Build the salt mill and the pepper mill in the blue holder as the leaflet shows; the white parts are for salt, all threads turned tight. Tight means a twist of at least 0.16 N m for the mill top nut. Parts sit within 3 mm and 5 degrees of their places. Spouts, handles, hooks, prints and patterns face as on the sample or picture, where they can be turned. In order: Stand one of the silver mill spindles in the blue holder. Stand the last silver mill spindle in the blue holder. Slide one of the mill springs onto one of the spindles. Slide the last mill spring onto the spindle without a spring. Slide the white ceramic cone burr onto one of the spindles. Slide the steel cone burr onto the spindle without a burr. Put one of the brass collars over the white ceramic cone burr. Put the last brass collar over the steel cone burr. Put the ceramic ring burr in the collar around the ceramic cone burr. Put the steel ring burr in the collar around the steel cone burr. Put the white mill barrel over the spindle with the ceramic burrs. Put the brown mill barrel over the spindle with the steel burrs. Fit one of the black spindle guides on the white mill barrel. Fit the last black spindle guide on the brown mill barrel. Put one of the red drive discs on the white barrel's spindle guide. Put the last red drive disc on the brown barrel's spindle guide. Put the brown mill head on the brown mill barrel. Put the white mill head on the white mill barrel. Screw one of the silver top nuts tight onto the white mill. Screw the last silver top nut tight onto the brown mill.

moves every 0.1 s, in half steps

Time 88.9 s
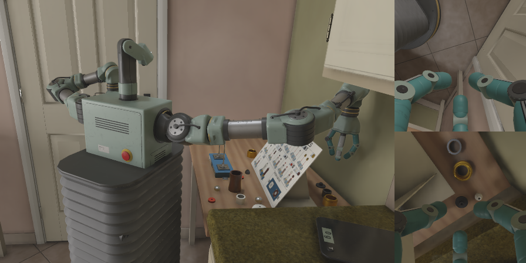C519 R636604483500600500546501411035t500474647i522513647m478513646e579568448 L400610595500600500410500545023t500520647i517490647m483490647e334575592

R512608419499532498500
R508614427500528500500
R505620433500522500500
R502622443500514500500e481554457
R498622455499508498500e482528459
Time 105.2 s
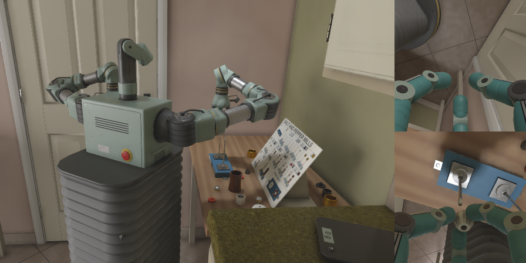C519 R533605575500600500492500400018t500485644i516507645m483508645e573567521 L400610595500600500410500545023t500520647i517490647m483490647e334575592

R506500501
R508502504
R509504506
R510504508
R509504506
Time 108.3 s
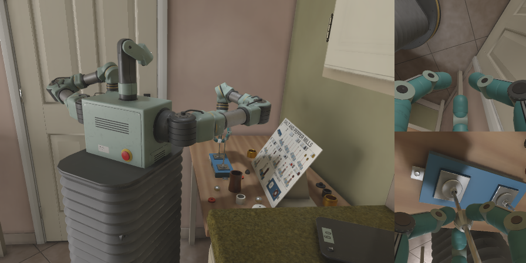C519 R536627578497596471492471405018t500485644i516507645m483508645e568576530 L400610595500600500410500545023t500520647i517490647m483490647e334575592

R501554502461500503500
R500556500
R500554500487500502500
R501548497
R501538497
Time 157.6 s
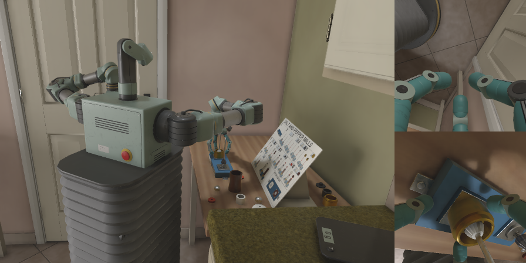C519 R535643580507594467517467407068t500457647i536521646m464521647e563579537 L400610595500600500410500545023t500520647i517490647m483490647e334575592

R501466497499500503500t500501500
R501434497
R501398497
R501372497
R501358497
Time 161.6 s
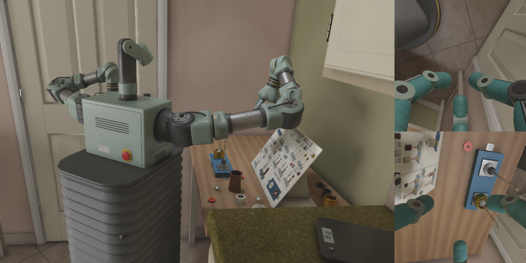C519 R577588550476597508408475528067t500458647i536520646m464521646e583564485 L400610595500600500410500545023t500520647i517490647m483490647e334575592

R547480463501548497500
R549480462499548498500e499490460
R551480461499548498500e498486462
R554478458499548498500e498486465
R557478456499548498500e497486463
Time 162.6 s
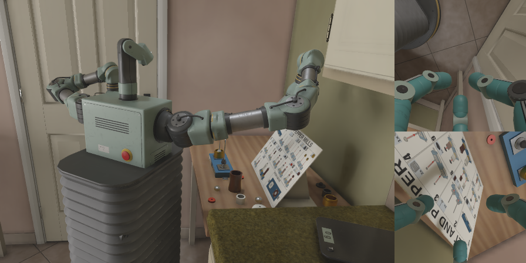C519 R603580531487597519445477580067t500458647i536520646m464521646e582559467 L400610595500600500410500545023t500520647i517490647m483490647e334575592

R607492408499524498500e489474473
R608502402499516498500
R604516400499512498500
R598534399499512498500
R588554401499514498500
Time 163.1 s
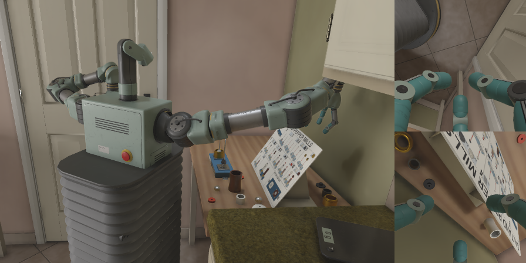C519 R625584511489597520455477586067t500458647i536520646m464521646e580556462 L400610595500600500410500545023t500520647i517490647m483490647e334575592

R577570404499516498500
R565586410499518498500
R553600415499518498500
R539612422499516498500
R528620430499516498500
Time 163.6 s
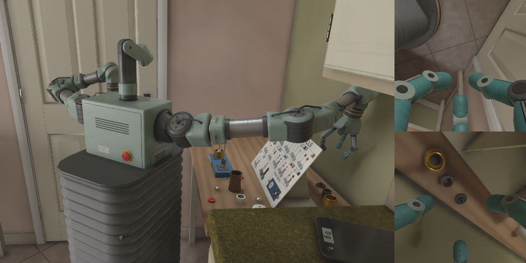C519 R638603494492597521465478591067t500458647i536520646m464521646e581566456 L400610595500600500410500545023t500520647i517490647m483490647e334575592

R518626437499514498500
R509630446502514499500
R505632453502512499500
R498626462
R496608473500506500500
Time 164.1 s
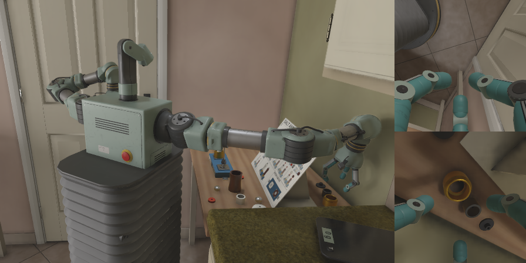C519 R640630484494597521472478594067t500458647i536520646m464521646e579579445 L400610595500600500410500545023t500520647i517490647m483490647e334575592

R496584483
R494548492
R495522496
hold
hold
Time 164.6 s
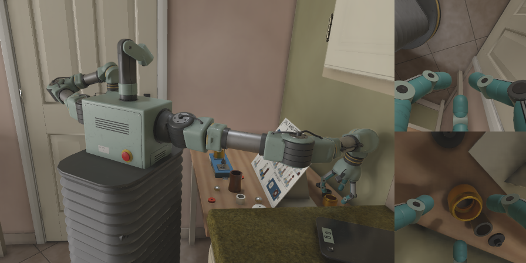C519 R640639483494597521474478594067t500458647i536520646m464521646e578581443 L400610595500600500410500545023t500520647i517490647m483490647e334575592

hold
hold
hold
R497494499
R496494501
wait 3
R497510499
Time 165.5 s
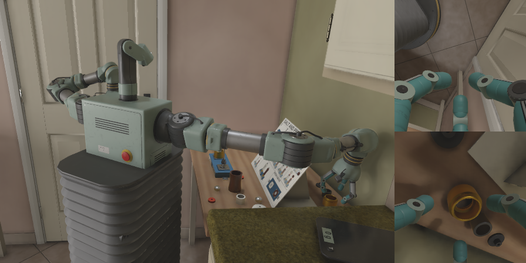C519 R640639483494597521474478594067t500458647i536520646m464521646e578581443 L400610595500600500410500545023t500520647i517490647m483490647e334575592

R496524501
R497536499
R496540501
R497540499
R497536499
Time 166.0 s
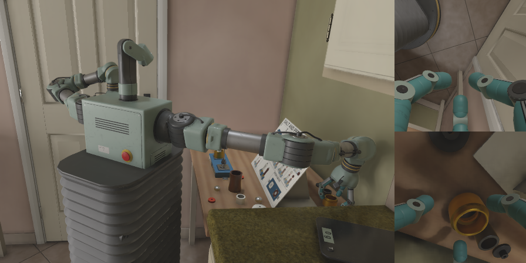C519 R639647483494598521474478594067t500458647i536520646m464521646e578582443 L400610595500600500410500545023t500520647i517490647m483490647e334575592

R497524499
R497512499502500499500
hold
hold
hold
Rt500504500i497499500m504498500
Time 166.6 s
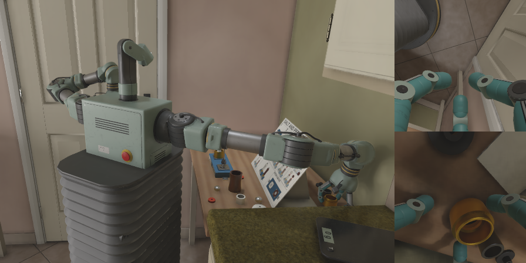C519 R639650483494597522474477594067t500458647i536520646m464521646e579582443 L400610595500600500410500545023t500520647i517490647m483490647e334575592

Rt500512500i490495500m510494500
Rt500512500m510494500
Rt500501500i499499500m502499500
Rt500499499i496499499m504499498
Rt500501498i493497497m508497497
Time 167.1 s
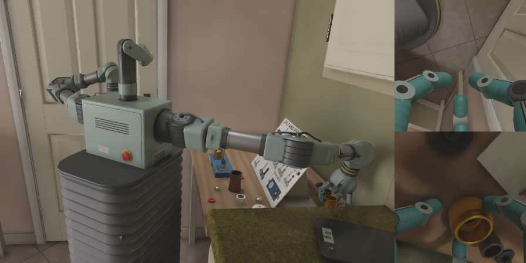C519 R639650483494597522474477594055t500466646i532517647m468517647e579582443 L400610595500600500410500545023t500520647i517490647m483490647e334575592

Ri492497498
Rt500505499i490496498m510496498
hold
Ri491497498
Rm509498498
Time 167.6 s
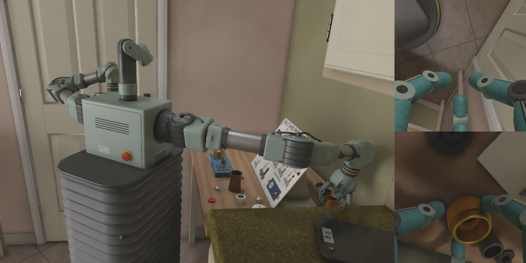C519 R639650483494597522474477594048t500472645i531515646m469514646e579582443 L400610595500600500410500545023t500520647i517490647m483490647e334575592

hold
hold
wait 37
R497494499
R497482499
R497466499
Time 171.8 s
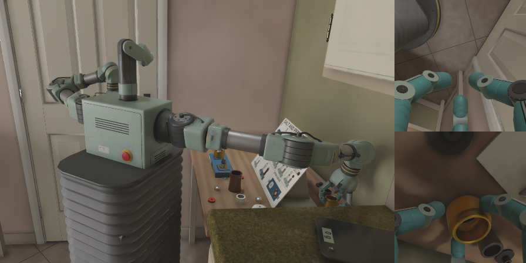C519 R639649483494597522474477594048t500472645i531514646m469514646e578582443 L400610595500600500410500545023t500520647i517490647m483490647e334575592

R498438501500502500500
R499412503500504500500
R500386507500508500500
R501368512500512500500
R500358517500518500500
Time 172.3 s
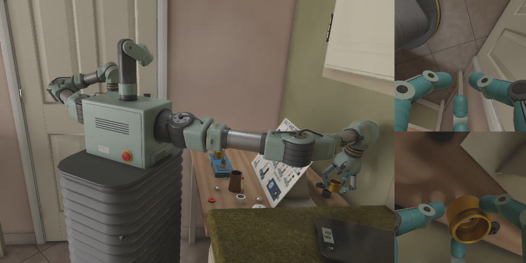C519 R640630485495597522478477595048t500472645i531514646m469514646e578580443 L400610595500600500410500545023t500520647i517490647m483490647e334575592

R499354523500522500500
R493354529500526500500e513450540
R489354534500528500500
R479358541500530500500
R470362545500528500500
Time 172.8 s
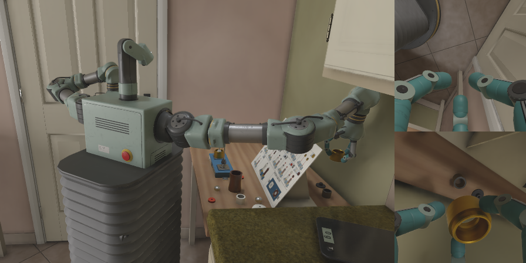C519 R639601491499597523496477597048t500472645i531514646m469514646e580572449 L400610595500600500410500545023t500520647i517490647m483490647e334575592

R453372556500526500500e499440527
R438384562500520500500e496440519
R421402566500508500500
R410422566500492500500
R411444561501474502500
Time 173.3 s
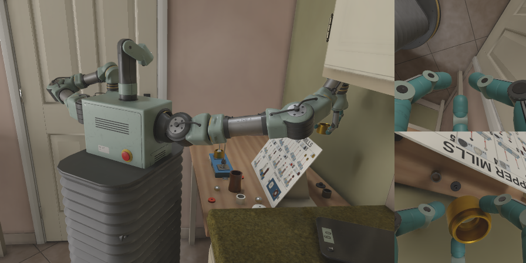C519 R625581504501597523503477597048t500472645i531514646m469514646e580562453 L400610595500600500410500545023t500520647i517490647m483490647e334575592

R418462554501462502500
R427476545503454501500
R432484539503452501500
R437490536504452502500
R440492533504452502500
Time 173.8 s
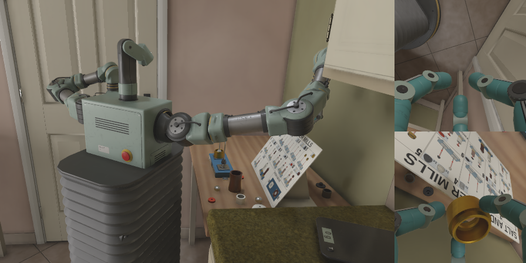C519 R611577514493597523473476593048t500472645i531514646m469514646e579559454 L400610595500600500410500545023t500520647i517490647m483490647e334575592

R444494531504452502500
R445496530503450501500
R444498528501452502500
R444500528501452502500
R446502527501452502500
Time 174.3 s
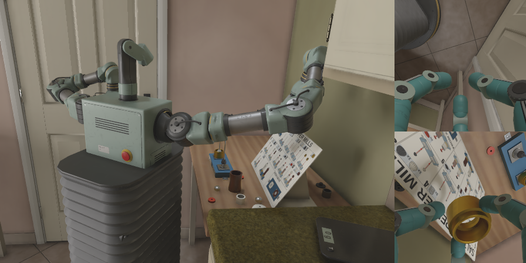C519 R600577520485597521444474579048t500472645i531514646m469514646e580558456 L400610595500600500410500545023t500520647i517490647m483490647e334575592

R446502527504452502500
R446504527504452502500
R446504527502452503500
R446506527501452502500
R448506526501452502500
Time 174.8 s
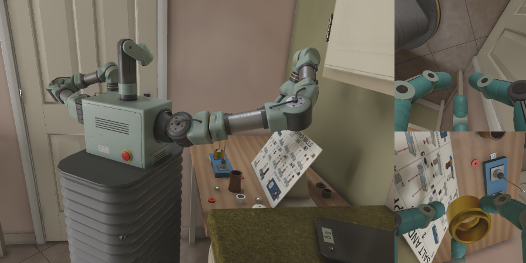C519 R589579526478596515421473555048t500472645i531514646m469514646e580557460 L400610595500600500410500545023t500520647i517490647m483490647e334575592

R446508527501452502500
R446508527502452503500
R446510527502452503500
R446510527501452502500
R446512527501452502500
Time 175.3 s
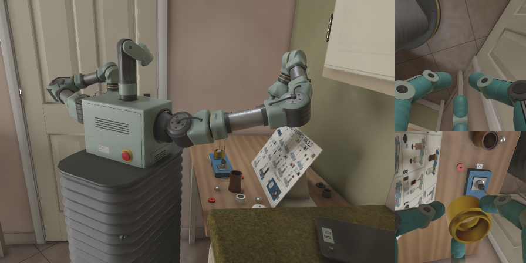C519 R578581531472596507408471525048t500472645i531514646m469514646e581556465 L400610595500600500410500545023t500520647i517490647m483490647e334575592

R446512527501452502500
R443514527501452504500
R443514527499452503500
R443516527499452503500
R441518528501452502500e498486543
